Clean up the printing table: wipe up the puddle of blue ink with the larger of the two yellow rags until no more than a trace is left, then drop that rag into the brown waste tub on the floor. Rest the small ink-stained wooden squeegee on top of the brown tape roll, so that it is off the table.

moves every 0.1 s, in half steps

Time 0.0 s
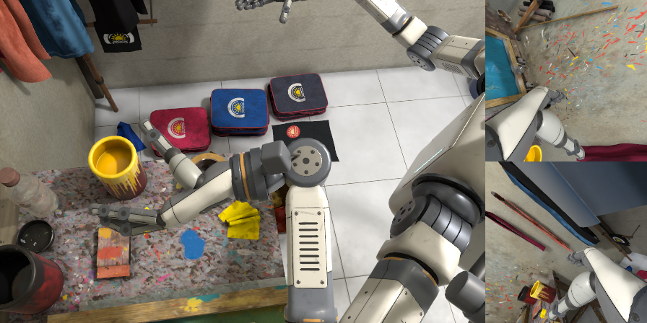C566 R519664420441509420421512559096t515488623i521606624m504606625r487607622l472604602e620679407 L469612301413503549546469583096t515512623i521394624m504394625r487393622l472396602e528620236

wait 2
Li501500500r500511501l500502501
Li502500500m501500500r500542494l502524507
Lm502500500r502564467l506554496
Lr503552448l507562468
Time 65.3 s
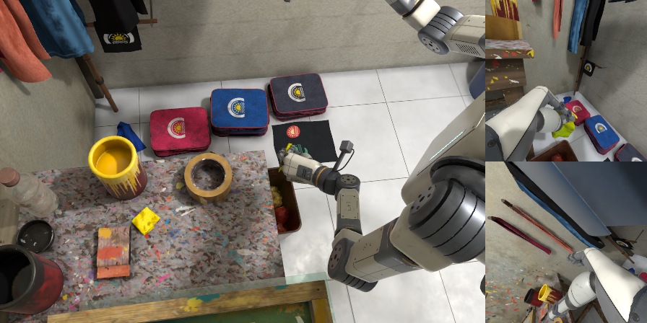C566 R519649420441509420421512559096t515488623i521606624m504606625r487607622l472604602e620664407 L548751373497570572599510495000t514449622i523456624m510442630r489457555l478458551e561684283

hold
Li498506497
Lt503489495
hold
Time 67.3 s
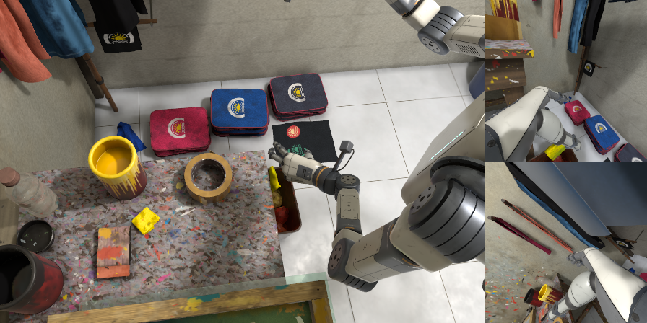C566 R519649420441509420421512559096t515488623i521606624m504606625r487607622l472604602e620664407 L548751373497570572599510495090t514505625i525403627m507398626r490459562l478461558e561684283

Lt502512497i498488497r500500502
Lr500500502
Lr500500502
hold
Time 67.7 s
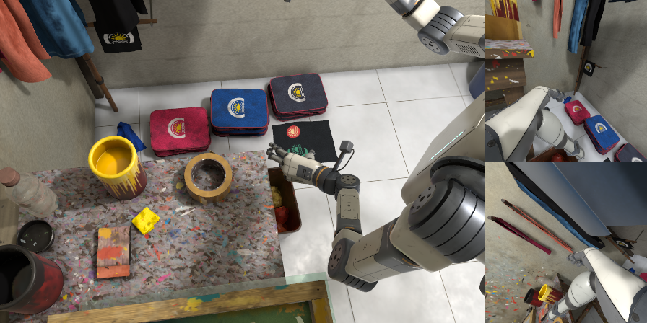C566 R519649420441509420421512559096t515488623i521606624m504606625r487607622l472604602e620664407 L548751373497570572599510495096t515512623i524394624m507394626r490459564l478461559e561684283

Lr500501501
hold
Lr500501501
hold
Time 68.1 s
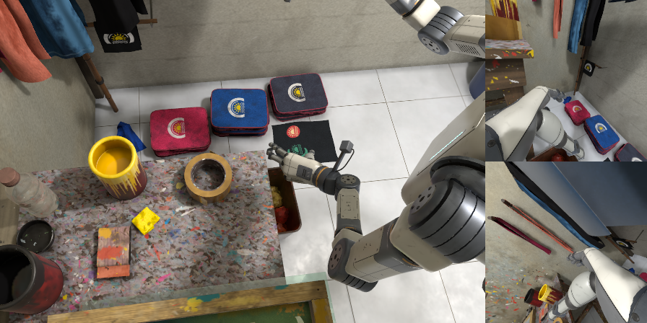C566 R519649420441509420421512559096t515488623i521606624m504606625r487607622l472604602e620664407 L548751373497570572599510495096t515512623i524394624m507394626r490460565l479461559e561684283

hold
L500482500t500495501i500507501m500504500
L498460501
L497432499m500504500
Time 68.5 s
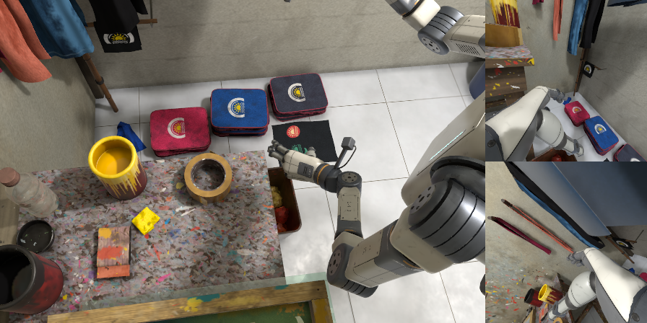C566 R519649420441509420421512559096t515488623i521606624m504606625r487607622l472604602e620664407 L548745373497570572599510495094t515508624i524401625m506398625r490460566l479461559e560684281

L497408499501498502500t500497501m499500500
L498388501t500492502i500503501m500502500r500500499e482492466
L496382501500496500500t500498500i500500501m500503500r500500501e479492476
L494376500t500496501i500502501m500502500r501500500e482492483
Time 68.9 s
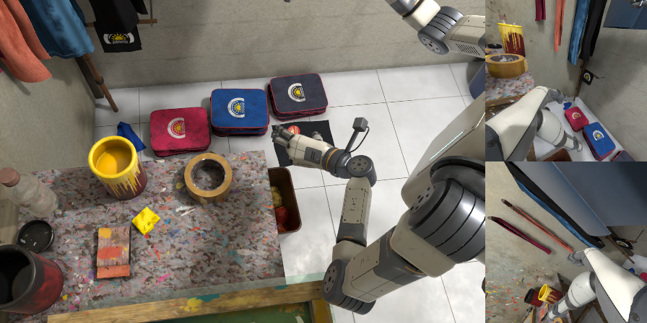C566 R519649420441509420421512559096t515488623i521606624m504606625r487607622l472604602e620664407 L547721373495570571599510497087t515503625i524402626m506400625r490460566l479461559e557682273

L487378494502496499500t500493501i500504500m500504500r500500498l500500498e483492487
L471386478502494499500t500488501i500507500m500505500r500500497l501500497e476488481
L450402460500492500500t500490501r500500497e466482469
L429428442500492500500t500508498i500495499m500498500r500500502l500500502e457470449
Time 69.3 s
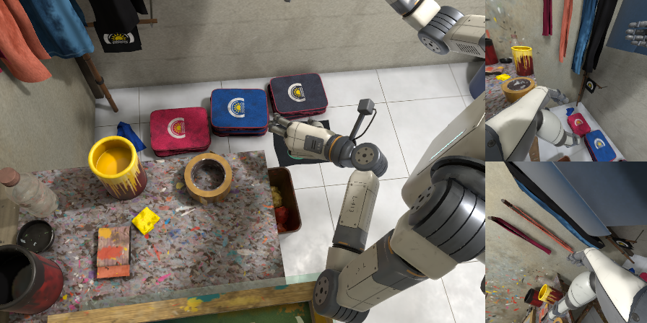C566 R519649420441509420421512559096t515488623i521606624m504606625r487607622l472604602e620664407 L539698366492570571600510501071t515493626i524408626m506405625r490460563l479461556e552680269

L415454430503490501500t500512498r500500502l500500502e449456431
L408476422502488499500e448442423
L405486421500488500500i500498500r500500501l500500501e452430421
L406490422500488500500e455418425
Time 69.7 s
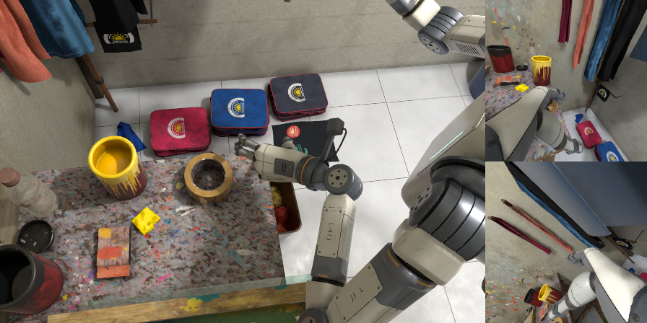C566 R519649420441509420421512559096t515488623i521606624m504606625r487607622l472604602e620664407 L520693349487570571599510509088t515505624i524401625m506401625r490460565l479461559e541667252

L407490420500488500500e457406430
L406490418500488500500e459396436
L407490420500488500500
L405490421500488500500
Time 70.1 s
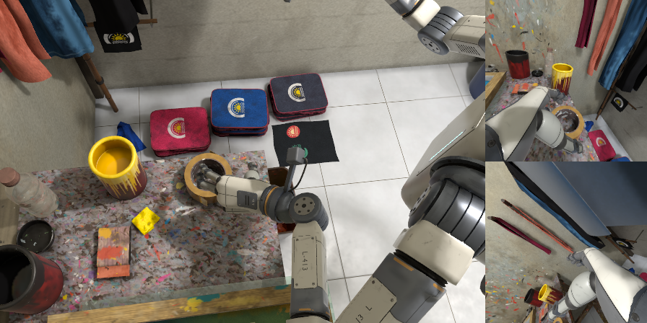C566 R519649420441509420421512559096t515488623i521606624m504606625r487607622l472604602e620664407 L499691331481569570598509517089t515505624i524401625m506401625r490460566l479461559e533645238

L406492422500490500500
L404496425499492498500
L406498431497494499500
L424502446
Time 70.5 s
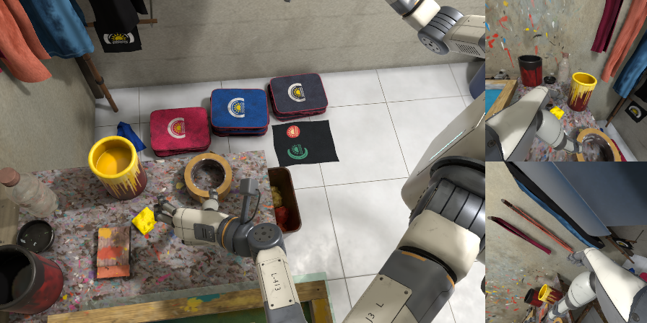C566 R519649420441509420421512559096t515488623i521606624m504606625r487607622l472604602e620664407 L480690315478570568597509522089t515505624i524401625m506401625r490460566l479461559e528622235

L445504462
L456506471498500501500
L457506473
L462506477497500499500
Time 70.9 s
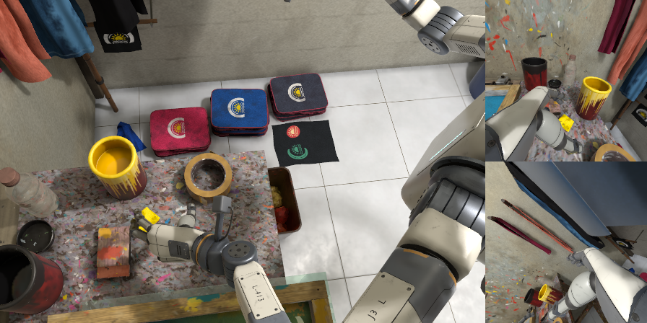C566 R519649420441509420421512559096t515488623i521606624m504606625r487607622l472604602e620664407 L470692309479571568597509521089t515505624i524401625m506401625r490460566l479461559e527618236

L473504484
L482504489498502501500
L484504491
L484504491
